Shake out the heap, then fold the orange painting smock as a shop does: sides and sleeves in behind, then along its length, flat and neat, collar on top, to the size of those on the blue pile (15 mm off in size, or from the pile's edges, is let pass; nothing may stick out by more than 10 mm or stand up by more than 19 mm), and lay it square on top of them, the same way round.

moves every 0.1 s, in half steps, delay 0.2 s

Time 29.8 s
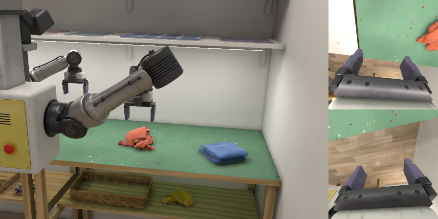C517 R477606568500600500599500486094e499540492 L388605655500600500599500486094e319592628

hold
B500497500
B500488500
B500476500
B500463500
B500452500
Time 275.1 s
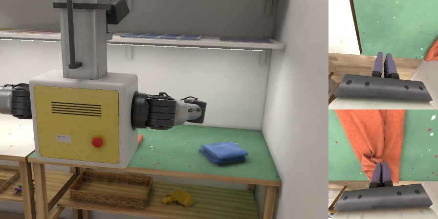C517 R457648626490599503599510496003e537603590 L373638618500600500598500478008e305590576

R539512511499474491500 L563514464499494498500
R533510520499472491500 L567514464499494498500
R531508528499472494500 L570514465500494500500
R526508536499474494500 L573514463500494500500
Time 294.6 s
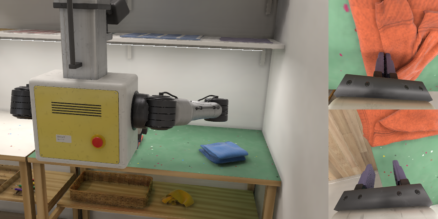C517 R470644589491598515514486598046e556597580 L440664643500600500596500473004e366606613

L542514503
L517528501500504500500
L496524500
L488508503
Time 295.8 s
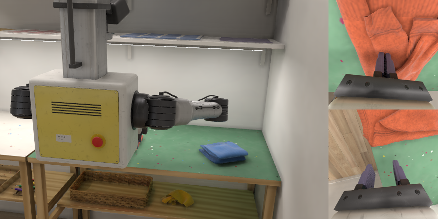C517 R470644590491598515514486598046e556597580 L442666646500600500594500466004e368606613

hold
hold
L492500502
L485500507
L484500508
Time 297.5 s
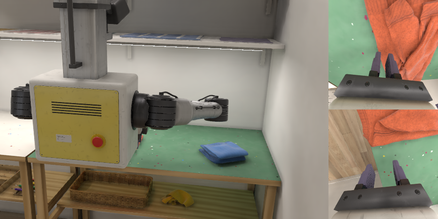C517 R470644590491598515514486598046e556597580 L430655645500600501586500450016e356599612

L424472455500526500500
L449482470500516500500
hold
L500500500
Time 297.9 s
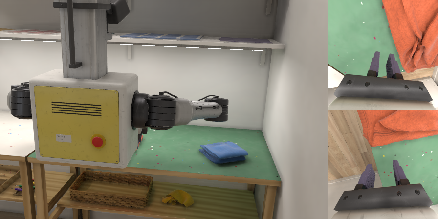C517 R470644590491598515514486598046e556597580 L415648637500600501575500434020e339595606

hold
L504502500498496501500
L534504505498484501500
L566508512500472500503e556506527
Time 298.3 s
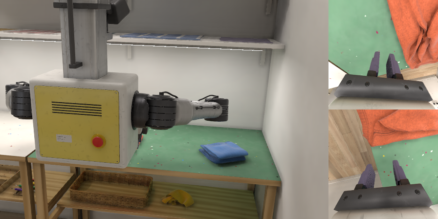C517 R470644590491598515514486598046e556597580 L413647636500600500573500432020e337595605

L578512513500464500500e570508530
L573516512500462500505
L563518508500464500500
L555520506502464499504
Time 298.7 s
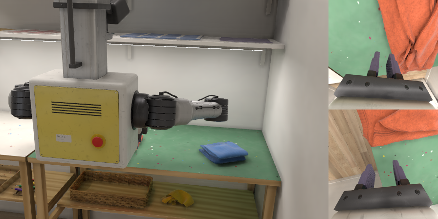C517 R470644590491598515514486598046e556597580 L423649638500600500584500446020e347596610

L551524507502464499500
L544530506500462500500
L538534505500462500500
L530538503502466499500
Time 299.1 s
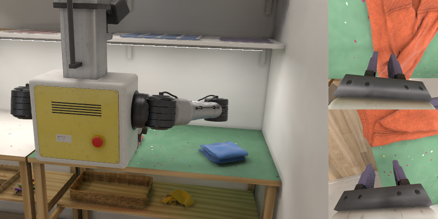C517 R470644590491598515514486598046e556597580 L436653639500600500595500470027e359600613

L517538501502480499500
L504538500500492500503
L500530500
L500522500
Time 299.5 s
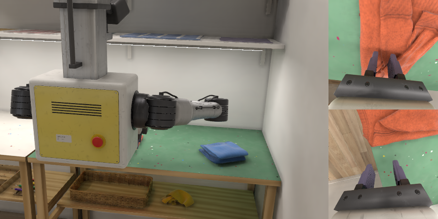C517 R470644590491598515514486598046e556597580 L442661640500600500600500493027e366605613

hold
L500502500500502500497
L500500500500500500491
L498500501500500500500
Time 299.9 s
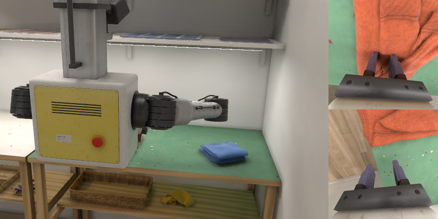C517 R470644590491598515514486598046e556597580 L442666640500600500600500494030e366608612

hold
hold
L500500500500500500497
L497500499
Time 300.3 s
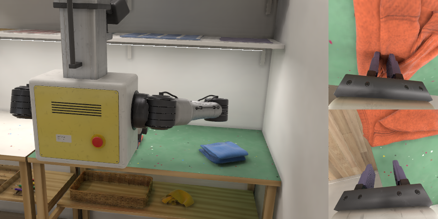C517 R470644590491598515514486598046e556597580 L442666640500600500600500493021e366608612

L496500500500500500494e497492502
L494500501
L494498501500500500497
L493500500
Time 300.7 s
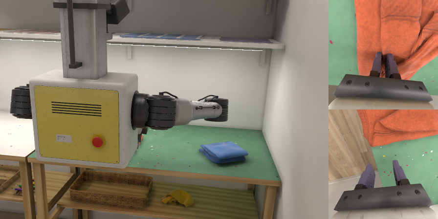C517 R470644590491598515514486598046e556597580 L441666640500600500600500493012e366608612

L495500499
hold
hold
L500500500500500500497
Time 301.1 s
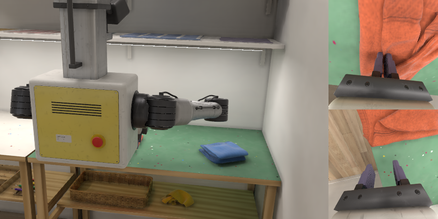C517 R470644590491598515514486598046e556597580 L440666640500600500600500493008e365607612

L497500499
L497500499500500500504
hold
L500502500500500500495
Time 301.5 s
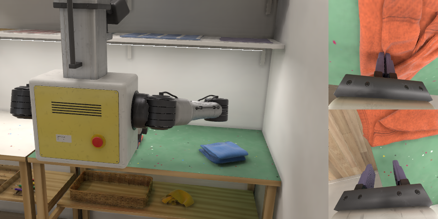C517 R470644590491598515514486598046e556597580 L440666640500600500600500493003e364607612

hold
L500500500
hold
hold
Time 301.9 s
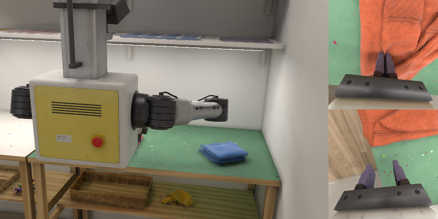C517 R470644590491598515514486598046e556597580 L440666640500600500600500493003e364607612

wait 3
L498490501
L496482500
L494480501
L491484501
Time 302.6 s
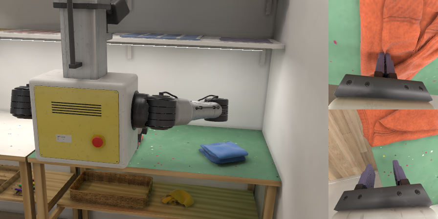C517 R470644590491598515514486598046e556597580 L440664640500600500600500493002e364606612

L489486502
L486490504
L481494507
L478496506
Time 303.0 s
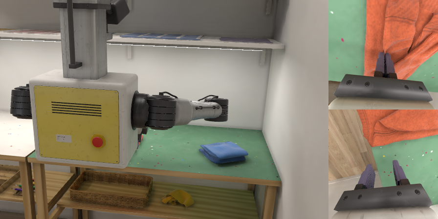C517 R470644590491598515514486598046e556597580 L438661640500600500600500493002e362605612

L486498504
L494498501
hold
L500500500
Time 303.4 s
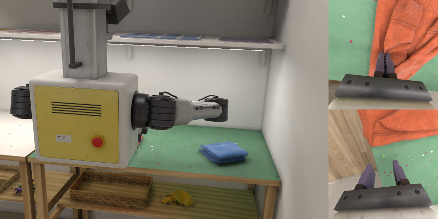C517 R470644590491598515514486598046e556597580 L434660641500600500600500493002e359604612

hold
hold
hold
L500502500
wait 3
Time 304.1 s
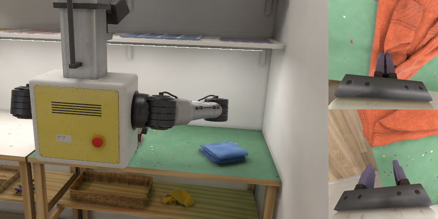C517 R470644590491598515514486598046e556597580 L434660641500600500600500493002e359604612

L490500499
L479502496
L479504496
L486506497
L495510499
